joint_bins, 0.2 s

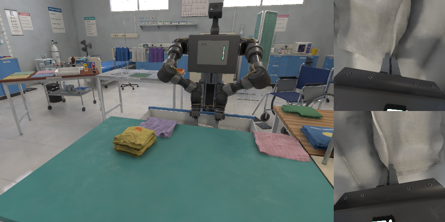R joints 71 4 -127 108 -55 -43 100, 358 -60 672, 23 9 -97, 97 -2 23, 3. L joints 70 8 -125 110 -56 -45 98, 359 76 673, 23 -9 -97, -97 -1 -23, 3. Torso joints 718. Base. Camera 1576 63 1277, -89 -25 -37, -27 96 0

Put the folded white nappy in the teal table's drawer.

128 126 128 127 125 129 130 41 128 128 128 128 128 128 129 30 128 128 128 128
